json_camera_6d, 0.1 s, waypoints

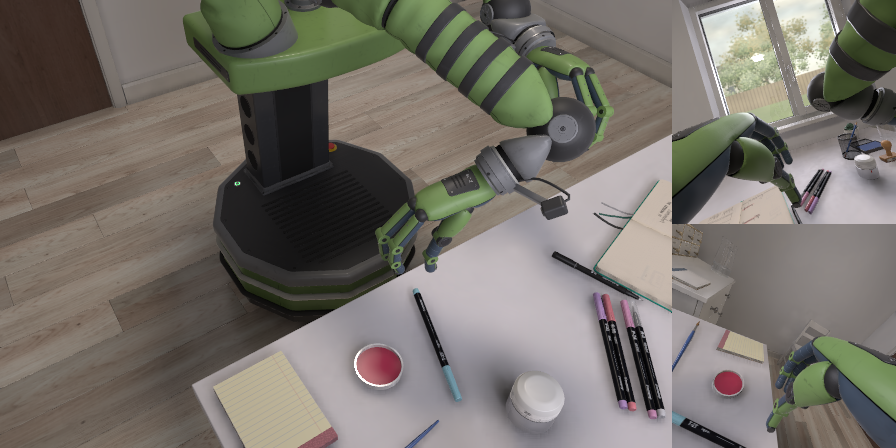R 110 52 789, -28 71 64, -94 -6 -34, 36, tips 15 15 147, 23 66 144, 6 66 144. L 336 -117 843, 9 99 7, -50 -1 86, 35, tips 15 -16 147, 23 -66 144, 6 -66 143. Camera 713, 0 -71 -71
{"right": {"position": [0.110, 0.052, 0.789], "rotation": [0.205, 0.697, -0.687, -0.939, -0.058, -0.339], "gripper": 0.036, "thumb": [0.015, 0.015, 0.147], "index": [0.023, 0.066, 0.144], "middle": [0.006, 0.066, 0.144]}, "left": {"position": [0.336, -0.117, 0.843], "rotation": [-0.859, 0.113, -0.499, -0.504, -0.013, 0.864], "gripper": 0.035, "thumb": [0.015, -0.016, 0.147], "index": [0.023, -0.066, 0.144], "middle": [0.006, -0.066, 0.143]}}

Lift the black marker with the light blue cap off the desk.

{"right": {"position": [0.129, 0.104, 0.834], "rotation": [0.207, 0.687, -0.697, -0.978, 0.173, -0.120], "gripper": 0.036, "thumb": [0.015, 0.015, 0.147], "index": [0.024, 0.066, 0.144], "middle": [0.006, 0.066, 0.144]}, "left": {"position": [0.340, -0.086, 0.816], "rotation": [-0.948, 0.203, -0.246, -0.258, -0.031, 0.966], "gripper": 0.036, "thumb": [0.015, -0.015, 0.146], "index": [0.024, -0.067, 0.144], "middle": [0.006, -0.066, 0.143]}}
